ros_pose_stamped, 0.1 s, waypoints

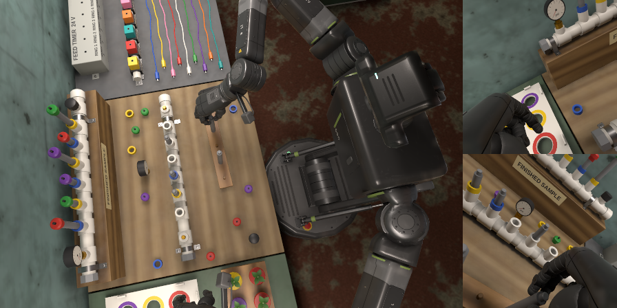R 451 -174 116, 0 0 -100, 100 0 0, 8, tips 14 35 124, 24 58 126, 6 59 125, -10 40 64, -21 39 58. L 575 303 163, 0 -24 -97, -100 0 0, 26, tips 15 -19 124, 15 -76 125, 6 -44 74, -10 -41 66, -21 -40 59. Base. Camera 464 193 991, -6 -27 -96, -98 19 0
right_pose: {position: {x: 0.4507, y: -0.1744, z: 0.1155}, orientation: {x: 0.706, y: 0.708, z: 0.000, w: 0.000}}
right_gripper: {position: 0.0084}
right_thumb: {thumb_x: 0.0145, thumb_y: 0.0352, thumb_z: 0.1241}
right_index: {index_x: 0.0241, index_y: 0.0579, index_z: 0.1255}
right_middle: {middle_x: 0.0064, middle_y: 0.0593, middle_z: 0.1249}
right_ring: {ring_x: -0.0096, ring_y: 0.0404, ring_z: 0.0643}
right_little: {little_x: -0.0212, little_y: 0.0390, little_z: 0.0582}
left_pose: {position: {x: 0.5749, y: 0.3030, z: 0.1627}, orientation: {x: 0.703, y: -0.701, z: 0.086, w: 0.087}}
left_gripper: {position: 0.0261}
left_thumb: {thumb_x: 0.0150, thumb_y: -0.0185, thumb_z: 0.1242}
left_index: {index_x: 0.0151, index_y: -0.0756, index_z: 0.1253}
left_middle: {middle_x: 0.0060, middle_y: -0.0436, middle_z: 0.0742}
left_ring: {ring_x: -0.0097, ring_y: -0.0405, ring_z: 0.0656}
left_little: {little_x: -0.0214, little_y: -0.0395, little_z: 0.0592}
base: {forward: 0.0000, left: 0.0000, turn_left: 0.000}

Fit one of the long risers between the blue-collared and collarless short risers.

right_pose: {position: {x: 0.4568, y: -0.1706, z: 0.1492}, orientation: {x: 0.705, y: 0.709, z: -0.003, w: 0.001}}
right_gripper: {position: 0.0000}
right_thumb: {thumb_x: 0.0165, thumb_y: 0.0468, thumb_z: 0.1205}
right_index: {index_x: 0.0225, index_y: 0.0514, index_z: 0.1235}
right_middle: {middle_x: 0.0061, middle_y: 0.0552, middle_z: 0.1233}
right_ring: {ring_x: -0.0096, ring_y: 0.0404, ring_z: 0.0614}
right_little: {little_x: -0.0201, little_y: 0.0390, little_z: 0.0558}
left_pose: {position: {x: 0.5748, y: 0.3034, z: 0.1625}, orientation: {x: 0.703, y: -0.701, z: 0.085, w: 0.086}}
left_gripper: {position: 0.0260}
left_thumb: {thumb_x: 0.0152, thumb_y: -0.0188, thumb_z: 0.1243}
left_index: {index_x: 0.0151, index_y: -0.0755, index_z: 0.1253}
left_middle: {middle_x: 0.0057, middle_y: -0.0439, middle_z: 0.0741}
left_ring: {ring_x: -0.0098, ring_y: -0.0407, ring_z: 0.0647}
left_little: {little_x: -0.0212, little_y: -0.0395, little_z: 0.0587}
base: {forward: -0.0007, left: -0.0003, turn_left: 0.000}
